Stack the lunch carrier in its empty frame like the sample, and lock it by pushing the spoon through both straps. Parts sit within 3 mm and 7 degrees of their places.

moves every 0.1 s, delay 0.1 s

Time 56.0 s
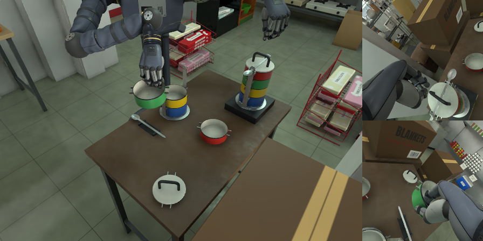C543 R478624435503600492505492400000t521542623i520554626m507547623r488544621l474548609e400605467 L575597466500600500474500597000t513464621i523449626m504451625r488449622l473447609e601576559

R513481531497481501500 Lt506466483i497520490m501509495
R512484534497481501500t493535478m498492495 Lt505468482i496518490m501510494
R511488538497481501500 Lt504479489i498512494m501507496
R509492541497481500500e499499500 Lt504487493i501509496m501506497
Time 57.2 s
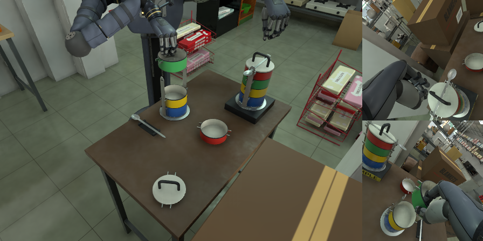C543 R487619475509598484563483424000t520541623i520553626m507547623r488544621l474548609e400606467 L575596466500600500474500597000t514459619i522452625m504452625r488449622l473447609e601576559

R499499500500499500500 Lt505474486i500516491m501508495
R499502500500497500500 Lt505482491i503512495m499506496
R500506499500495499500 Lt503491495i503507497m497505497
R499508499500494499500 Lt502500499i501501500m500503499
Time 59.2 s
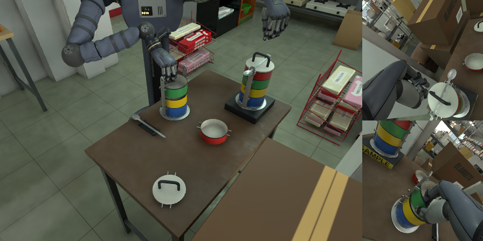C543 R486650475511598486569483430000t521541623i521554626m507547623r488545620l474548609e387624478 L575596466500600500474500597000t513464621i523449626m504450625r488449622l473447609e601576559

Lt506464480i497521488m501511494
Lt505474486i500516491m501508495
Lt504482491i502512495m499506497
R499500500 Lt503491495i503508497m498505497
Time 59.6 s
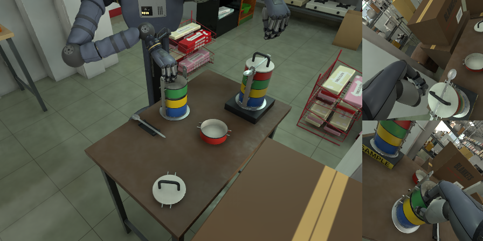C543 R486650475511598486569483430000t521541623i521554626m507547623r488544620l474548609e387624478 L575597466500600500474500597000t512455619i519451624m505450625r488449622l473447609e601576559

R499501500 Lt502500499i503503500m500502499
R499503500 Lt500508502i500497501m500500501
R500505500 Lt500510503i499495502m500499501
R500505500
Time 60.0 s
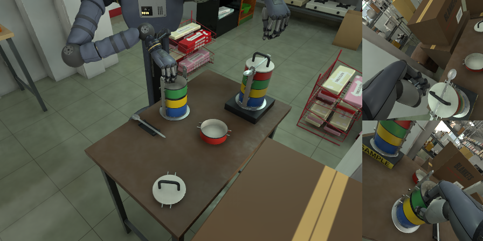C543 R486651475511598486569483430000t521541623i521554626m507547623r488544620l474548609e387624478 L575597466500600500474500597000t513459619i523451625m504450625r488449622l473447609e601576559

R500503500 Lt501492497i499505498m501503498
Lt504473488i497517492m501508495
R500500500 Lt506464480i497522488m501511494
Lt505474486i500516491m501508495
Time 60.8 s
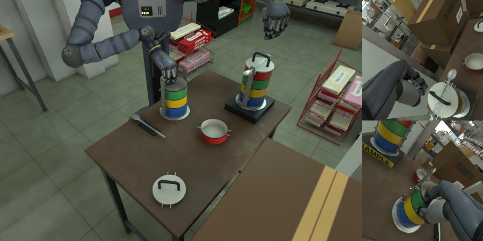C543 R486652475511598486569483430000t521541623i521554626m507547623r488544620l474548609e386625478 L575597466500600500474500597000t513455619i521451625m503451625r488449622l473447609e601576558

Rt499499500i499501500m501501500r500501500l499501500 L477510486t500516502i502484503m499486501r500492499l499488500
R499499501t498498500i498502500m501503501r500503500l498503500 L467516480500500501500t499521504i501478503m499482502r500488500l500487500
R499499500t498497500i499503500m501504500r500504500l498504500 L461521477501501502500t500517504i500482501m500487501r500490500l500490500
R500498500t497494500i500507500m501509501r500509500l498510501 L460525477t501508503i499492500m501494500r500491500l500494500
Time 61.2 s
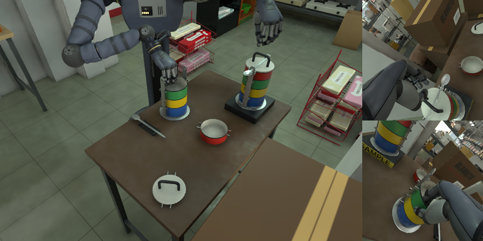C543 R486652475511598486569483430000t522538623i521556626m507548623r488547620l475550609e386625478 L564602459499600500474499597022t513472621i524434628m503435626r488438621l472434609e600570548

R500493500t495487500i500513499m501512501r500515501l499515501 L462527478500501502500t501501502i499499499l500497500e491485466
R500483500t495490500i500510499m499512501l499512500 L463529479i499501499r500498500
R498470499501501500500t496494501i499505500m498511502r500510501l501507500 L465530480499501502500i499501499
R495457495501503500500r499508500l499506500e507476485 L466534481500501503500
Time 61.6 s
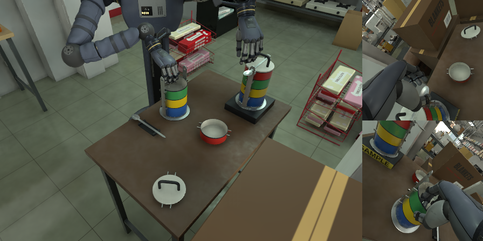C543 R486647475511598486569482430022t517527624i521568625m507562624r488561621l473564609e388622476 L548614450497600501476498597029t514476624i522431626m504432626r488432621l472430609e596565533

R488452489501505501500m498504501 L468536481500501503500t501499501i499501500
R478455482501507501500 L469538482500501502500
R469462477502509501500 L471540484500501502500e484505467
R462468475502510501500 L474542486500501502500t501499500i500501499
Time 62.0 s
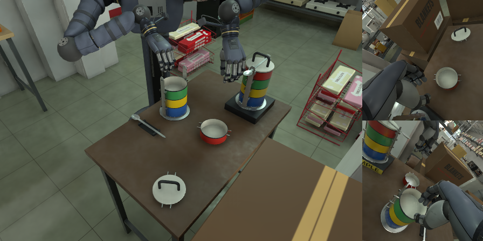C543 R479628469509599487563484424026t515526625i521568626m505567625r487568621l472569610e385611472 L535630442493600502478496597028t515475624i521432626m504432626r488432621l473430609e590567518

R457472475502511502500 L477544487500501502500
R455476477502511502500 L481547489500501502500t500499500
R453480479502512501500e463483513 L486548491
R451482480503512501500e462483516 L490548494500500502500
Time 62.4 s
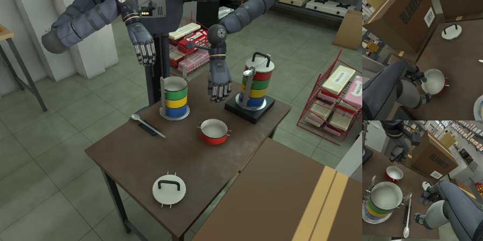C543 R461617459505599489551488415026t515526625i521568626m505567625r487568621l472569610e370603475 L525649437491600503479495598026t515474624i521433625m504432626r488432621l473430609e583575507

R449483482503512501500 L493544496
R448485484502513501500 L497536499
R448486486502513501500 L499523500499501501500e497510496
R448487488503513501500 L500511500e498503498
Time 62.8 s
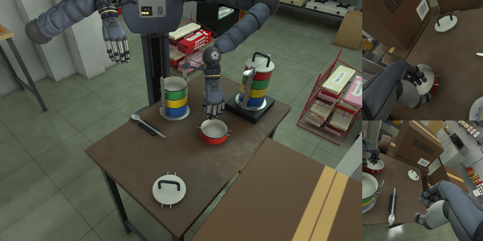C543 R439610451503600492534491406026t515526625i521568626m505567625r487568621l472569610e354598484 L523666435489599504479494598026t515474624i521433625m504432626r488432621l473430609e581583503

R447487490503512501500 L501502500500500500500e500501500
R446488491503512501500 L500499500
R445489492503512501500
R445489493502511500500
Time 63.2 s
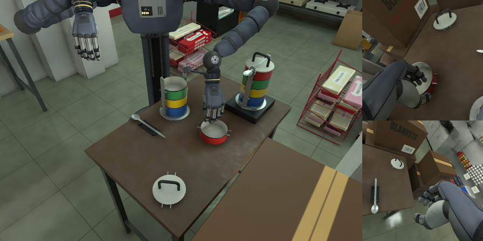C543 R419605447501600496518496402026t515526625i521568626m505567625r487568621l472569610e344594493 L523668435489599503480494598026t515474624i521433625m504432626r488432621l473430609e580583503

R446489494502510500500
R446489496502510500500
R445490497502509500500
R445490498501506500500
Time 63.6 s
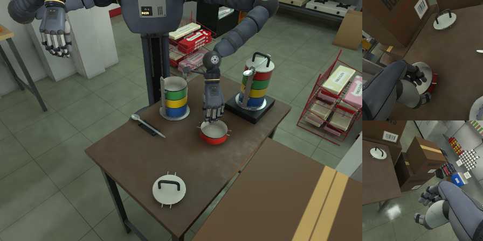C543 R393600444501600499501499400026t515526625i521568626m505567625r487568621l472569610e331588512 L523668435489599503480494598026t515474624i521433625m504432626r488432621l473430609e580583503

R449491499501504501500
R459493500
R472496500
R487499499
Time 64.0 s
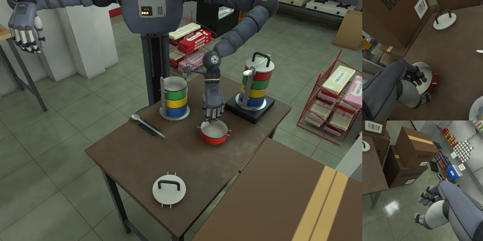C543 R373597444500600501496501400026t515526625i521568626m505567625r487568621l472569610e327583525 L523668435489599503480494598026t515474624i521433625m504432626r488432621l473430609e580583503

hold
R501500500
hold
hold
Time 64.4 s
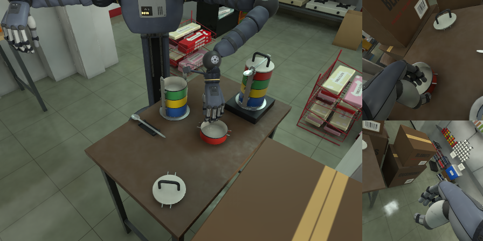C543 R371597444500600501496501400026t515526625i521568626m505567625r487568621l472569610e327582525 L523668435489599503480494598026t515474624i521433625m504432626r488432621l473430609e580583503

L500510500
R500500500 L499522500499500500500
L499528500
L500526500
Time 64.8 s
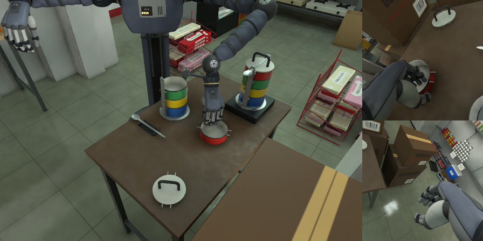C543 R371597444500600501496501400026t515526625i521568626m505567625r487568621l472569610e327582525 L522675435489599503480495598026t515474624i521433625m504432626r488432621l473430609e579588502

L501516500
hold
hold
hold
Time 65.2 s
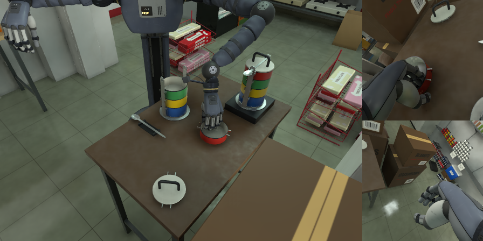C543 R371597444500600500496500400026t515526625i521568626m505567625r487568621l472569610e327582525 L522679435489599502480496598026t515474624i521433625m504433625r488432621l473430609e579590502

Lt500496500i500504500m500503501r500504500l500504500
Lt500495500m500504501l500505500
Lt500495500i500505500r500505500l500505500
Lt500495500i500505500m500505500r500505500l500506500
Lt500496500i500505500m500505500r500505500l500506500
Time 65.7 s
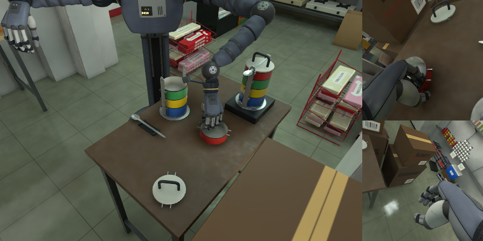C543 R371597444500600501496501400026t515526625i521568626m505567625r487568621l472569610e327582525 L523679435489599502480496598017t515469624i521437625m504437625r488436621l473435609e579590502

Lt500495500i500505500m500504500r500505500l500506500
Lt500495500i500505500m500504501r500505500l500506500
Lt500495500i500499500m500504501r500505500l500506500
Lt500499500i500499500m500504501r500505500l500505500
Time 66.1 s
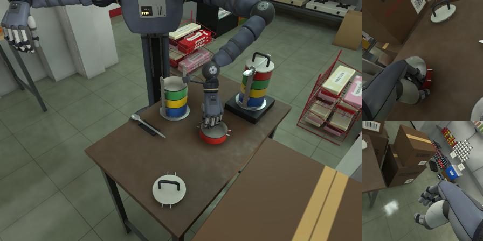C543 R371597444500600501496501400026t515526625i521568626m505567625r487568621l472569610e327582525 L523679435489599502480496598005t515464625i521443626m504444625r488444622l472443610e579590502

Lm500504501r500505500
L500502501t501490496i499507498m500500499
Lt503473488i499515494m501503497
Lt505461478i499522490m501507495
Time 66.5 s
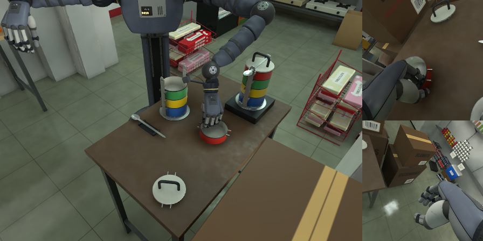C543 R371597444500600501496501400026t515526625i521568626m505567625r487568621l472569610e327582525 L522679435489599502480496598000t516461624i521443625m504448624r487449622l472447610e579590502

Lt505460475i499524488m501508495l501503499
L500498500t504462477i500524488m500508496e499494498
L500486500500502500500t503464477i502524488r501506497
L500472500500504500500t502464478
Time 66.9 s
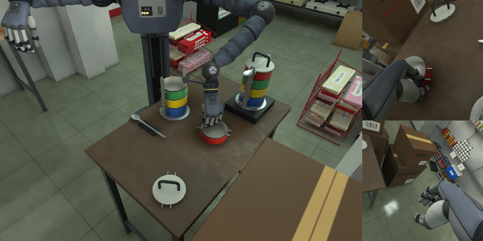C543 R371597444500600501496501400026t515526625i521568626m505567625r487568621l472569610e327582525 L522678435489599502480495598000t518457623i519443625m505449623r487449622l473448609e579588502

L499462503500510499500i500525488l499502499
L497458506499516498500t500465478i500526487r500502499
L495460508498518499500e510474513
Re499497502 L493464511498519499500t499467479i500527486m501508495e509475514
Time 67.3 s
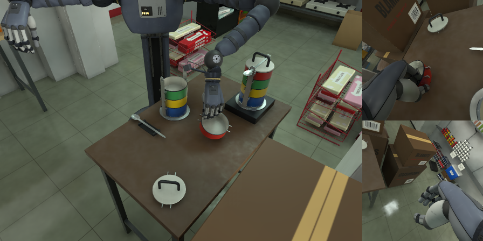C543 R371597444500600501496501400026t515526625i521568626m505567625r487568621l472569610e327582525 L522665436491600503494496600000t520455622i519442625m504450623r488452620l473448609e582581505

L492468513498519499500e509479514
L491471514498519499500e509481514
L492473514498519500500t497467479r501501500l500502499e506482513
L492473513498519500500
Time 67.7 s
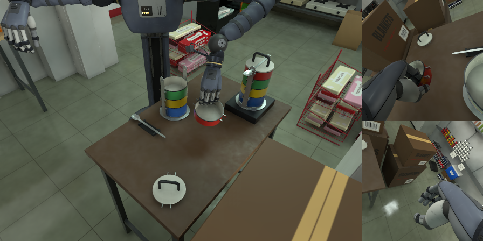C543 R371597444500600501496501400026t515526625i521568626m505567625r487568621l472569610e327582526 L518650442493600502525500597000t520455622i520442625m505450623r488452620l473448609e586570512

L492474512498519500500
L493474511498519500500e507494513
L494474510498519500500t496467480r500502499e507498512
L494474510498519500500
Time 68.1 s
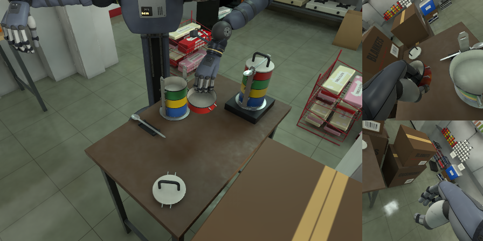C543 R371597444500600501496501400026t515526625i521568626m505567625r487568621l472569610e327582526 L515638447493600501550503586000t520455622i520442625m505450623r488452621l473448609e589566518

L494474509497519500500
L494474509497519500500t495468480r500501499
L495475509498519501500
L495474509498519501500
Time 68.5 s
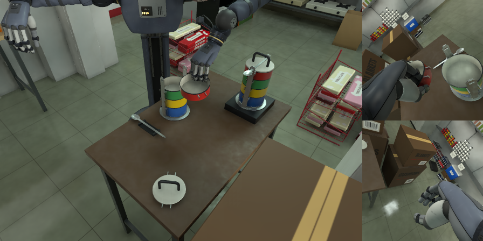C543 R371597444500600501496501400026t515526625i521568626m505567625r487568621l472569610e327582526 L512627451493600499572506569000t519455622i520442625m505450623r488452621l473448609e591565521

L495474509498519501500t494468480r501503499l500502499
L495474508498519501500
L495475508498519502500
L494474509498520502500t493468480i499528486r500502499
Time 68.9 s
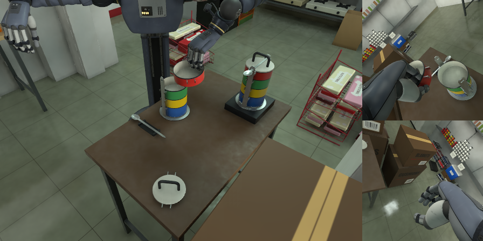C543 R371597444500600501496501400026t515526625i521568626m505567625r487568621l472569610e327582526 L510616454491600498588508546000t519455622i520442625m505450623r488452621l473448608e591566521

L494473509498519501500e496494495
L493473509498519501500
L493474510499518502500
L492478511499517502500
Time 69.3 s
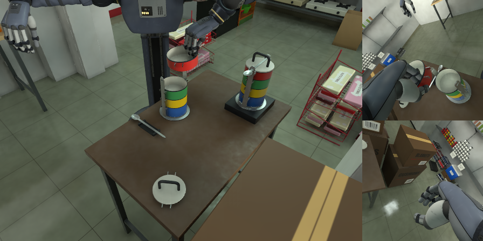C543 R371597444500600501496501400026t515526625i521568626m505567625r487568621l472569610e327582526 L507605458489599498597511520000t519456623i521442626m505450623r488452621l473448609e589564519

L492489512499515502500
L492502511499513502500
L494518508499514502500
L497529505499517502500e496513489
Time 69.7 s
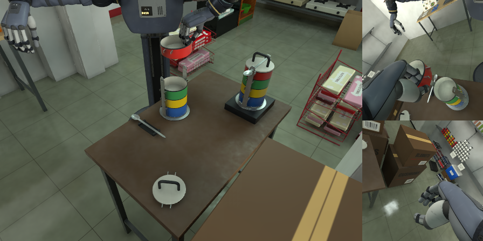C543 R371597444500600501496501400026t515526625i521568626m505567625r487568621l472569610e327582526 L504602463486599499599514498000t519456623i521442626m505450623r488452621l473448609e588566516

L499536503500518502500e494514487
L499536501500517502500
L500530501500513502500
L500521500499508501500t492467480i498527486m500509495r500501499l501503499
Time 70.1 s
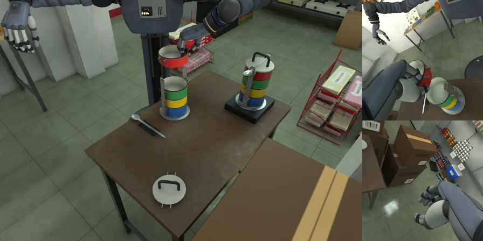C543 R371597444500600501496501400026t515526625i521568626m505567625r487568621l472569610e327582525 L503617464483599503595517473000t519456623i521442626m505450623r488452621l473448609e586573511

L500511501499504500500
hold
Lr501504498
hold
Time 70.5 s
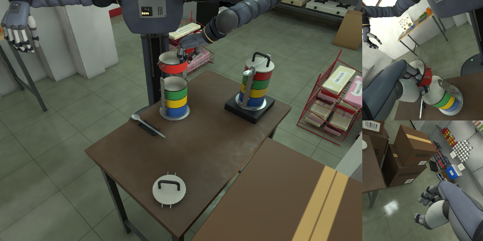C543 R371597444500600501496501400026t515526625i521568626m505567625r487568621l472569610e327582525 L503621464483599503593517468000t519456623i521443626m504450623r488451621l474448609e585574510

hold
L501504499502500501500
L501508499503500502500
L501511500
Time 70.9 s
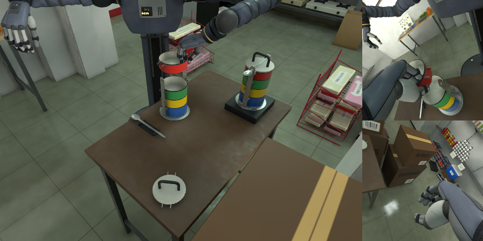C543 R371597444500600501496501400026t515526625i521568626m505567625r487568621l472569610e327582525 L503623464483598504593518469000t519456623i521443626m504450623r488452620l474448609e585576509

L500511500501501501500
L500512501
L500513501500500500500
L500518500e500503500
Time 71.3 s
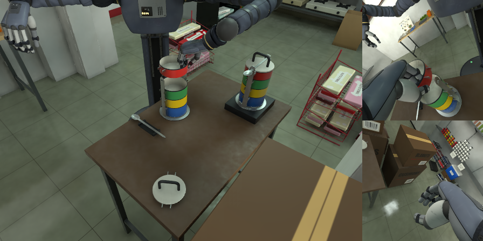C543 R371597444500600501496501400026t515526625i521568626m505567625r487568621l472569610e327582525 L503628464482598506593519468000t519456623i521443626m504450623r488452620l474448609e585578509

L500524500t492466479r500502499l500502499
L500525500
L501523500
L501514500
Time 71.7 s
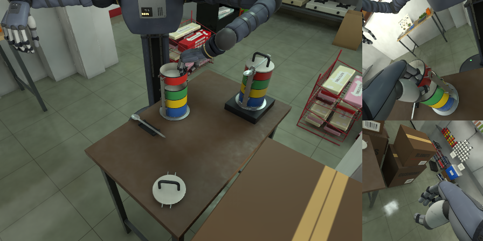C543 R371597444500600501496501400026t515526625i521568626m505567625r487568621l472569610e327583525 L503638464482598506593519468000t519456623i521443626m504450623r488451621l474447609e584582508

L500505501
hold
hold
L500501500m501509494l499502500
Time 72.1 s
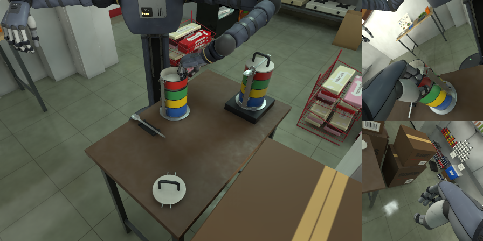C543 R371597444500600501496501400026t515526625i521568626m505567625r487568621l472569610e327583525 L503640464482598506593519468000t519456623i521443626m504450623r488451621l474447609e584583508

L500503500
L500504501
L500504501
L501503500
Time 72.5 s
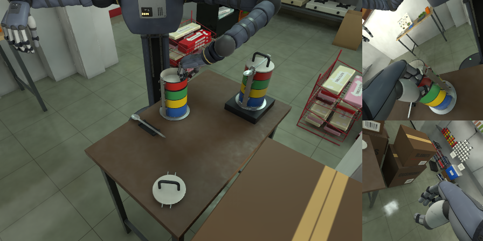C543 R371597444500600501496501400026t515526625i521568626m505567625r487568621l472569610e327583525 L503642464482598506593519468000t519456623i521443626m504450623r488451621l473447609e584584508

L501502500
L500501500
hold
hold
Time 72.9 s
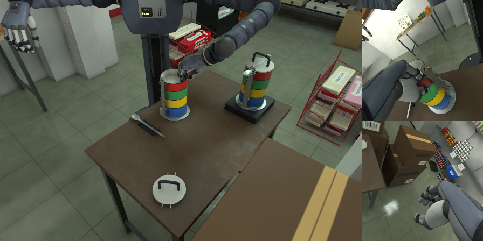C543 R371597444500600501496501400026t515526625i521568626m505567625r487568621l472569610e327583525 L503643464482598506593519468000t519456623i521443626m504450623r488451621l473447609e584584508

hold
Lt496482491i499514494m501504497r500501499l500501500
L500499500t499500500i500501500m500501500r500501500l500501500
L500498500t500502500i500499500m500499500r500499500l500499500
Lt499502500i500497500m499497500r500497500l500499499
L500498501t499502500i500496500m500496500r500495500l501499499
L500496501t498508500i500493499m500490500r500492500l499489500
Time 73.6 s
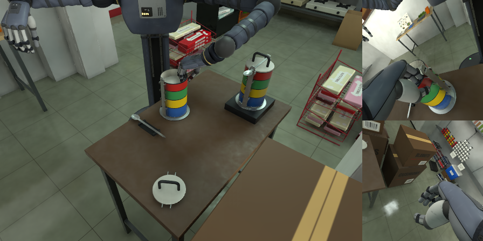C543 R371597444500600501496501400026t515526625i521568626m505567625r487568621l472569610e327583525 L503642464482598506593519468001t520460623i521440626m504448623r488449621l474446609e584584508

L500486500t497513500i500490499m500487501r500488500l499485500
L501474500500499500500t497511501i500495500m500489502e502485503
L502462500500494499500t497507501r500490501l499493500
L504456500500487499500
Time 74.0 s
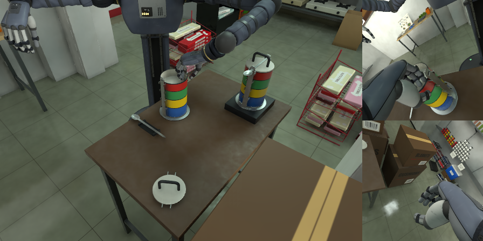C543 R371597444500600501496501400026t515526625i521568626m505567625r487568621l472569610e327582525 L504636464482598506593519469022t517471624i521431625m504435624r488438621l473433609e585581508

L512462499500483499500i500501500m500499500
L521472497500481499500
L527484495500481498500
L529492494500481498500e514494528
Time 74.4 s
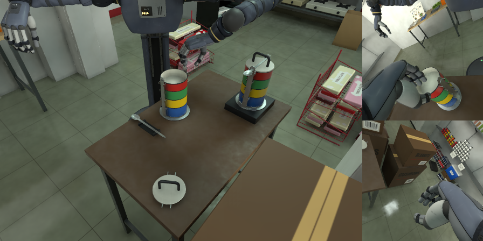C543 R371597444500600501496501400026t515526625i521568626m505567625r487568621l472569610e327582526 L510620463483599501598517494026t515474624i521432626m504433625r488432622l472430609e592574520

L529495495500481498500
L528494496500481499500
L528492497500481499500
L527490497501480498500
